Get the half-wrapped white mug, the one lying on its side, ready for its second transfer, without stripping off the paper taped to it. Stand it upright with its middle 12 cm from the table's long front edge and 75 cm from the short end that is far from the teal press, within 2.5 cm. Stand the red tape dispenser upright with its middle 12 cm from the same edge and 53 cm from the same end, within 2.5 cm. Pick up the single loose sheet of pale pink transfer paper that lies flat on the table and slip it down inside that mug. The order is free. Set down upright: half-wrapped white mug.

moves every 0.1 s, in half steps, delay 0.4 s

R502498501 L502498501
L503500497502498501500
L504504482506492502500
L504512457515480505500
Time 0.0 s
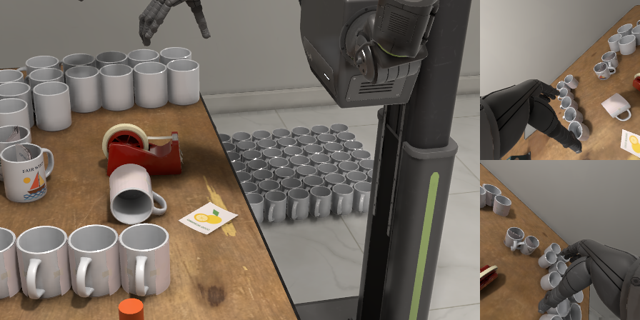C529 R434624654500600500403500478081t513490603i518589604m503590605r489590602l476588586e494585725 L477612562500600500597500523081t513510603i518411604m503410605r489410602l476412586e565571527

L505526428527466509500
L509546402540452513500e545564447
L512570386553440513500e556586439
L515598385565432513500e560612434
L514630399574430512500e554640434
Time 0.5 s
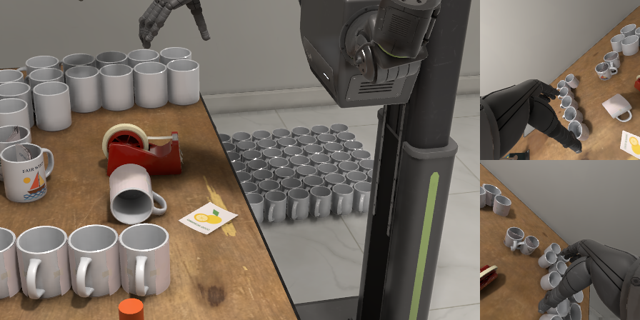C529 R433624654500600500402500478081t513490603i518589604m503590605r489590602l476588586e494585725 L477613558498600505596500529081t513510603i518411604m503410605r489410602l476412586e568575523

L507656427578434511500e544664439
L495670465574448512500e526672452
L482672504563464513500e507670466
L469662542547484516500e485662480
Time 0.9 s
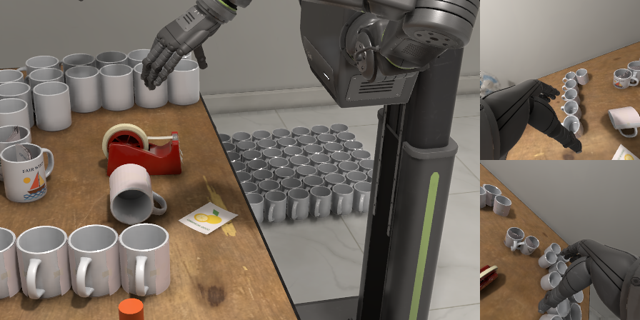C529 R434624654500600500403500478081t513490603i518589604m503590605r489590602l476588586e494585725 L479625540484593534580492559081t513510603i518411604m503410605r489410602l476412586e578593512

L461644573531502521500e470650494
L456622595513520525500e457632503
L456600608496532530500e444606509
L461578611485538533500e444582511
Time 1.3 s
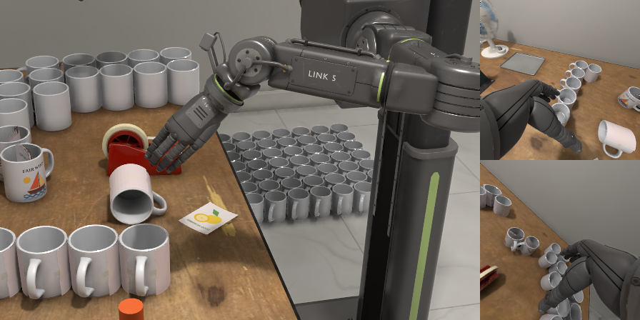C529 R434624654500600500403500478081t513490603i518589604m503590605r489590602l476588586e494585725 L476652535464570562563469572081t513510603i518411604m503410605r489410602l476412586e580621506

L469560608481540532500e443564513
L477546600480538529500e449552513
L487532584484532524500e456538513
L494520563487524519500e470524509
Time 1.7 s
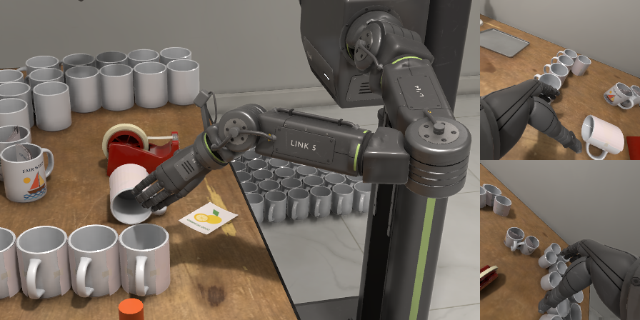C529 R434624654500600500402500478081t513490603i518589604m503590605r489590602l476588586e494585725 L469673550462560571574474562081t513510603i518411604m503410605r489410602l476412586e572641506

L498512539492516510500
L500504519496508505500
hold
hold
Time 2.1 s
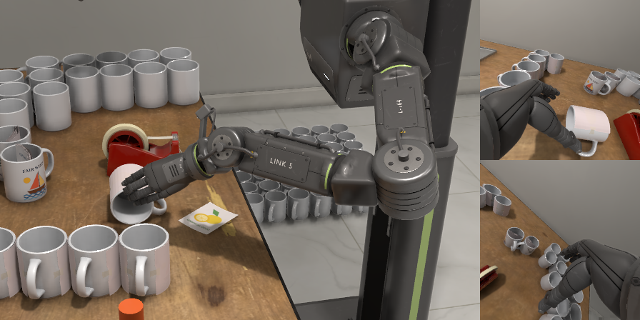C529 R433624654500600500402500478081t513490603i518589604m503590605r489590602l476588586e494585725 L465681566468562572588492546081t513510603i518411604m503410605r489410602l476412586e565648508

hold
hold
hold
hold
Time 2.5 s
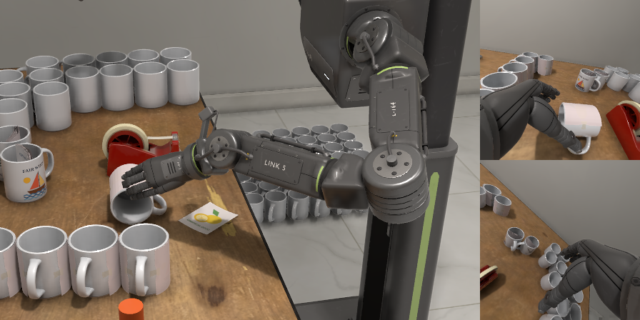C529 R434624654500600500402500478081t513490603i518589604m503590605r489590602l476588586e494585725 L465682570469562572591496542081t513510603i518411604m503410605r489410602l476412586e564649509

L504498501
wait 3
L502506501t500499500i500501500m500502500r500502500l500501501
L502512501t500493501i500507501m500507500r500507500l500505503
L502518501t500489501i500512501m500512500r500512500l500509504
L502520501t500485501i500514501m500512500r500512500l501509504
L502520501t500487500i500512500m500512500r500512500l501508503
L501520503t500488500i500511500m500512500r500512500l500508502
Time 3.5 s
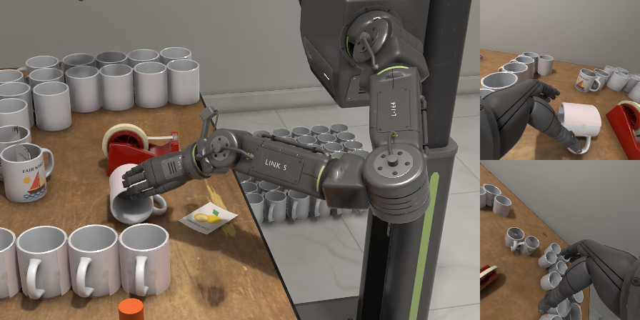C529 R434624654500600500403500478081t513490603i518589604m503590605r489590602l476588586e494585725 L465682570469562572591496542081t513510603i518412605m503411605r489411602l476413586e564649509

L501520503t500488500i500511500m500512500r500512500l500512501
L501520503t500494500i500510500m500512500r500511500l500513501
L502520501t500496500i500505500m500505500r500505500l500505500
L502520501t500497500i500504500m500504500r500504500l500504500
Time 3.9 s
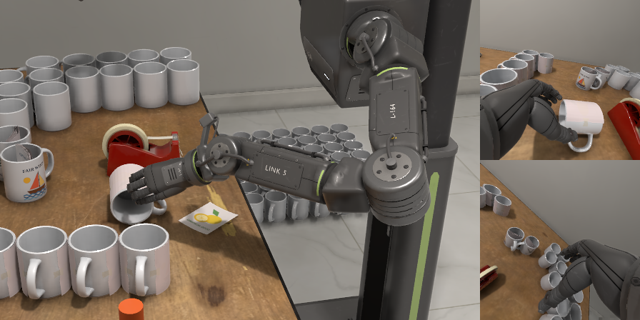C529 R434624654500600500403500478081t513490603i518589604m503590605r489590602l476588586e494585725 L465686570469562572591496542055t513494605i518428606m503426605r490426602l477423591e564651509

L502522501t500497500
L501520503t500499500i500501500m500501500
L501520503t500495499i500503499m500502499
L501520503t500498500i500500499m500501500
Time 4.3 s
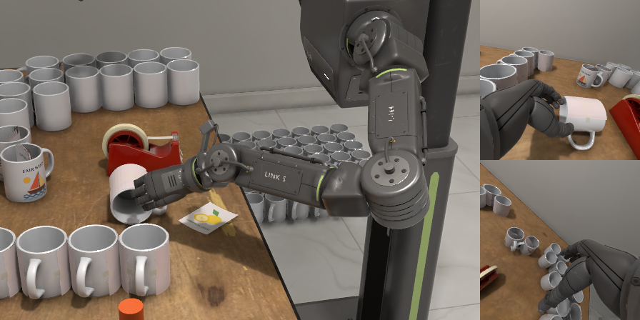C529 R434624654500600500402500478081t513490603i518589604m503590605r489590602l476588586e494585725 L465689570469562572591497542036t513486605i518438606m503438605r490437602l477435592e564653510

L501522503500498500500
L501522504i500498500
L498524512i500499501
L497524522
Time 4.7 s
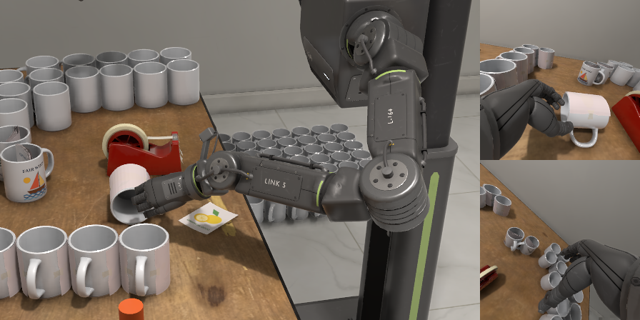C529 R434624654500600500402500478081t513490603i518589604m503590605r489590602l476588586e494585725 L465693570469562572591497542030t513482604i518441605m504439605r490439602l477437592e564655511

L496522532
L494518538
L495516540
L496512539
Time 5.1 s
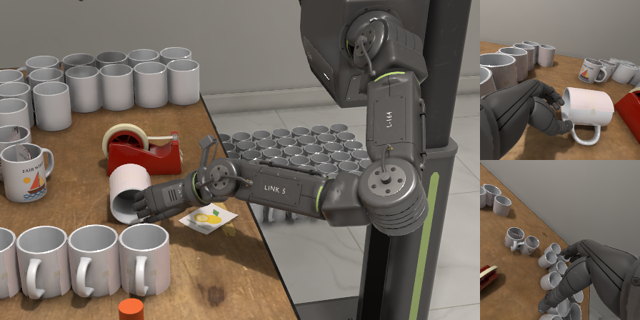C529 R434624654500600500403500478081t513490603i518589604m503590605r489590602l476588586e494585725 L464697571469562572591496542030t513482605i518439605m504440605r490439602l477437592e564657512

L498508527
hold
L501500504
hold
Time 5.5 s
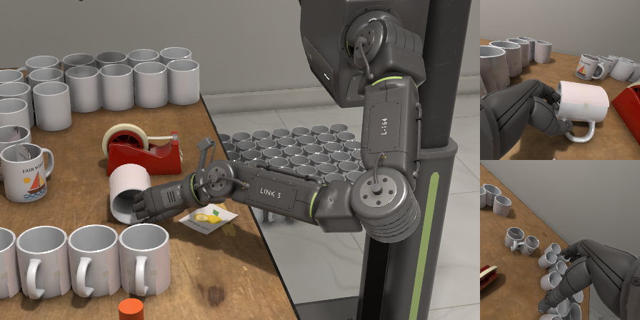C529 R433624654500600500402500478081t513490603i518589604m503590605r489590602l476588586e494585725 L463700576469562572590496542030t513482605i518439606m504440605r490439602l477437592e562663515

hold
Lt500495500i500506500m500505500r500505500l500505500
hold
L501498503t500495500i500506500m500505500r500505500l500505500
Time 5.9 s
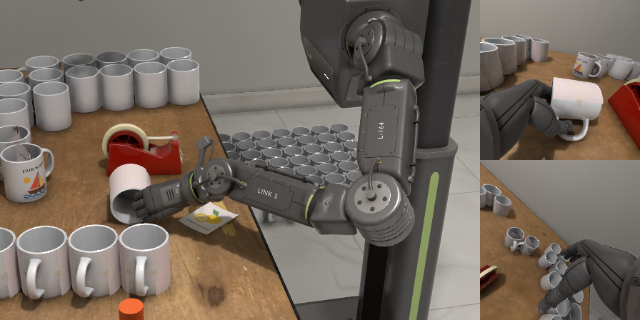C529 R434624654500600500403500478081t513490603i518589604m503590605r489590602l476588586e494585725 L463701580469562572590496543030t513482605i518439606m504440605r490439602l477437592e561666517

Lt500495500i500507500m500505500r500505500l500505500
Lt500496500i500506500m500505500r500505500l500505500
Lt500496500i500507500m500505500r500505500l500505500
Lt500495500i500507500m500505500r500506500l500505500
Lt500495500i500507500m500505500r500506500l500505500
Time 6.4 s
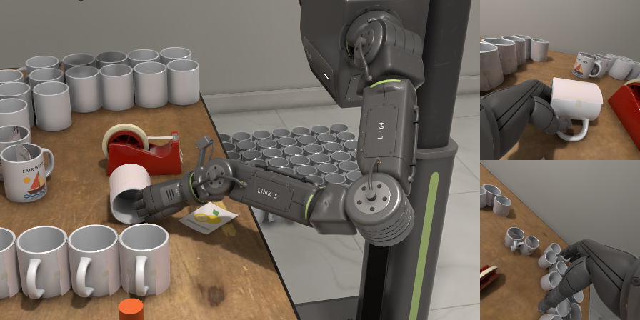C529 R434624654500600500402500478081t513490603i518589604m503590605r489590602l476588586e494585725 L463701580469562572590496542018t513476605i518446606m504445605r490444602l477443592e560666517

Lt499500500i500501499m500505500r500501500l500505500
Lt500500499m500505500l500505500
Lt500495499i500501499m500501500r500502499l500506500
Lt501484495i500509498m500502498l501507500
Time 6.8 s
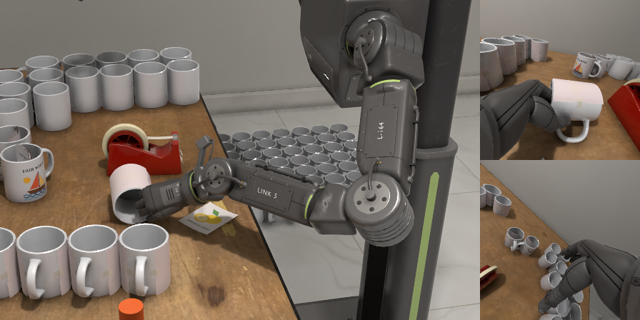C529 R434624654500600500402500478081t513490603i518589604m503590605r489590602l476588586e494585725 L463701580469562572590496542009t513474605i518453606m504452605r489450603l476449592e560666517

L502500501t502475491i499515495m500504497r500504499
Lt503474489i499515494
Li499508496r501505498
Li500507497l500501500
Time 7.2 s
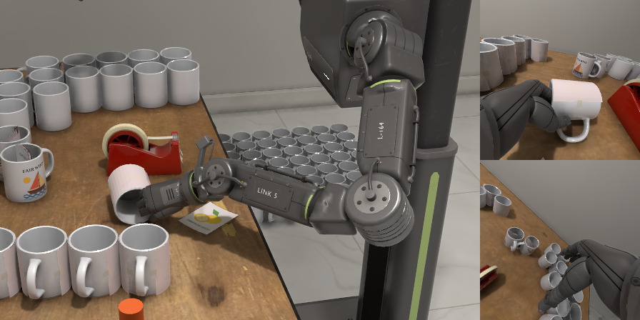C529 R434624654500600500402500478081t513490603i518589604m503590605r489590602l476588586e494585725 L463701580469562572590496542005t513473605i518455605m504455605r489451602l476456592e560666517

Lt503476490
hold
Lr500504498
hold
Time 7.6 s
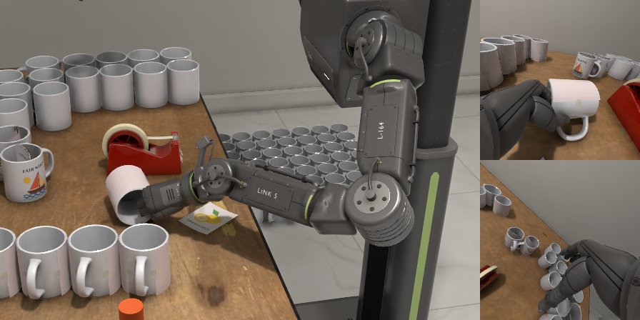C529 R434624654500600500402500478081t513490603i518589604m503590605r489590602l476588586e494585725 L463701580469562572591496542000t513471604i517460604m503457604r490451602l477459592e560666517

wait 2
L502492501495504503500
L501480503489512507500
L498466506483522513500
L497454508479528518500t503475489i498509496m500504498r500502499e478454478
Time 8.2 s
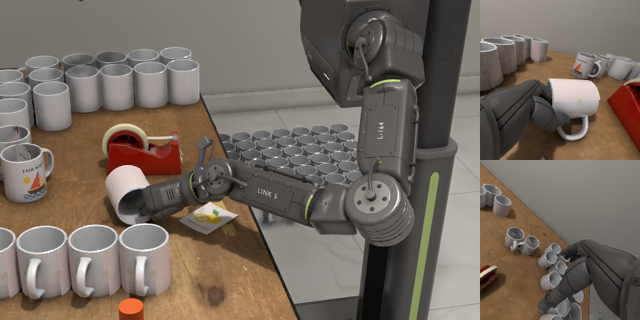C529 R434624654500600500403500478081t513490603i518589604m503590605r489590602l476588586e494585725 L463701580469562572591496542000t513471605i519460604m503457604r490451602l477459592e560666517

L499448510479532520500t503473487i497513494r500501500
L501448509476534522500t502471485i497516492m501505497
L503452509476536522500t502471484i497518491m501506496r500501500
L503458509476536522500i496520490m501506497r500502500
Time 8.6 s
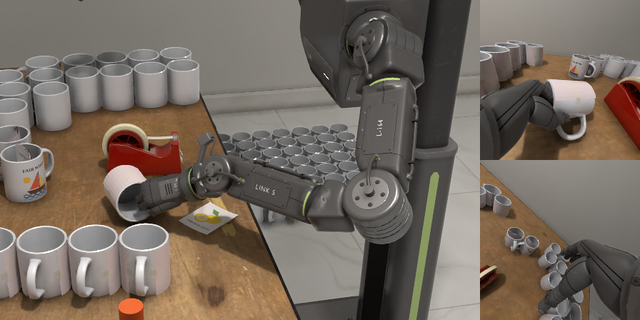C529 R433624654500600500403500478081t513490603i518589604m503590605r489590602l476588586e494585725 L462698581473566570594505533000t514469604i519458605m503457604r490453601l477460592e558662515

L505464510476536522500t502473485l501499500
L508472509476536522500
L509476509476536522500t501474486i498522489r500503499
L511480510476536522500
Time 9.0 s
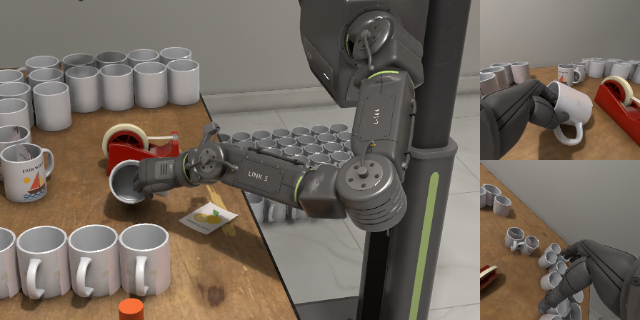C529 R433624654500600500403500478081t513490603i518589604m503590605r489590602l476588586e494585725 L462690582478573565597519511000t514467603i517455606m504457603r490453601l476460592e555653512

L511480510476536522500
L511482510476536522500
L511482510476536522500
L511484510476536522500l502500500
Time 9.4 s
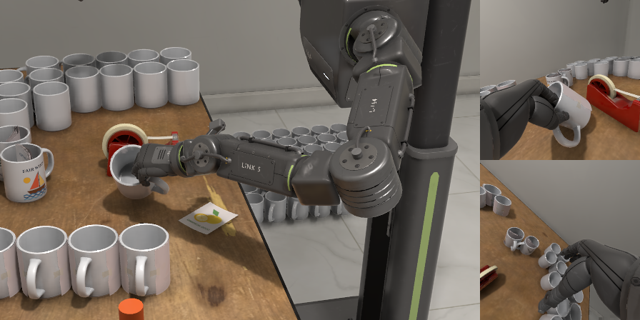C529 R433624654500600500402500478081t513490603i518589604m503590605r489590602l476588586e494585725 L464686583482579558594531487000t514467603i517455606m504457603r490453602l477460591e552645510

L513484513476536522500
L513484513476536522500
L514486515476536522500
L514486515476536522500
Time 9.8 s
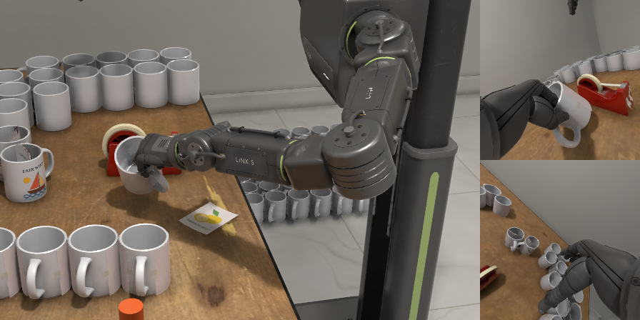C529 R433624654500600500402500478081t513490603i518589604m503590605r489590602l476588586e494585725 L465684584483585550585538463000t514467603i517456606m504457603r490453602l477460591e548637509

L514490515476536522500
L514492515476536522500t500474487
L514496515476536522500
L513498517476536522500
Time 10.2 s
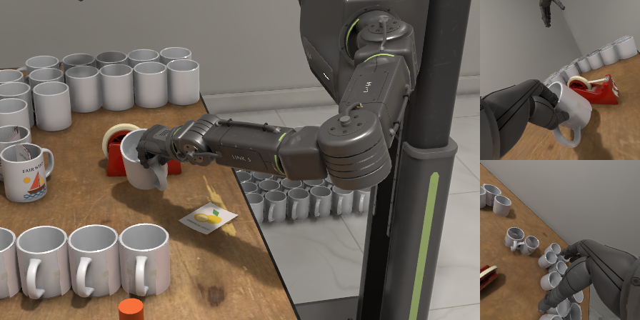C529 R433624654500600500403500478081t513490603i518589604m503590605r489590602l476588586e494585725 L467682586482589541570541441000t514467603i517456606m504457603r490453602l477460591e547635509

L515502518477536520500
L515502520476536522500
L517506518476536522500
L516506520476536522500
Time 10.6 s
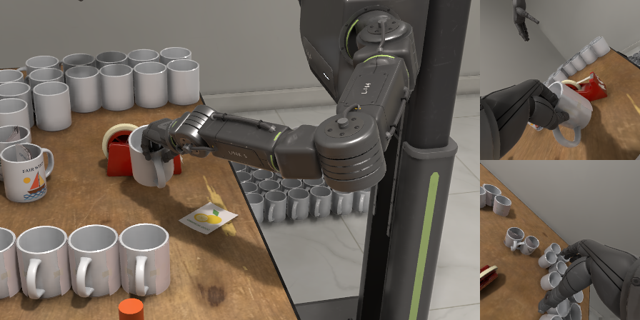C529 R433624654500600500402500478081t513490603i518589604m503590605r489590602l476588586e494585725 L469682588479592532550538422000t514468604i517456606m504457603r490453602l477460591e545637510

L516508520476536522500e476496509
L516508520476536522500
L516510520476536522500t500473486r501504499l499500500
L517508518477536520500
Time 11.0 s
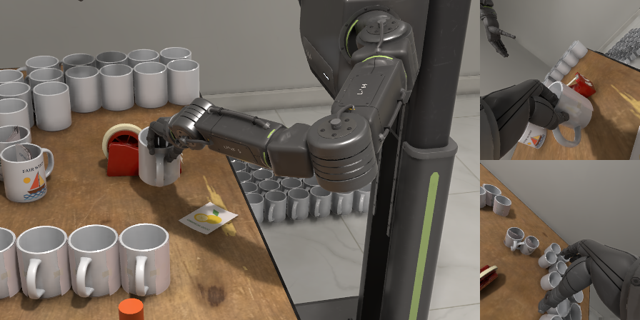C529 R433624654500600500402500478081t513490603i518589604m503590605r489590602l476588586e494585725 L471684591473593523528531409000t514468604i517456606m504457604r489452602l478460591e542637511

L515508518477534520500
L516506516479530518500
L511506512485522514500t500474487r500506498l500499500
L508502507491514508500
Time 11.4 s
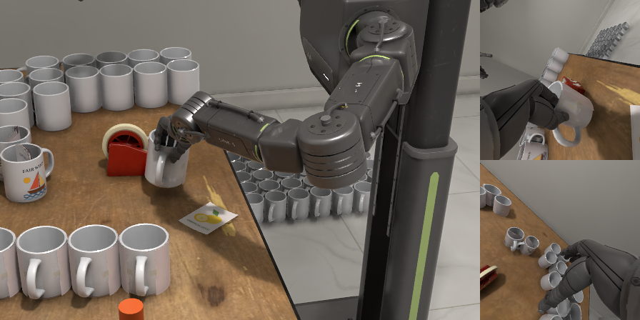C529 R433624654500600500402500478081t513490603i518589604m503590605r489590602l476588586e494585725 L473686594466593516504519402000t514468604i517457606m504457604r490452603l477460591e538637512

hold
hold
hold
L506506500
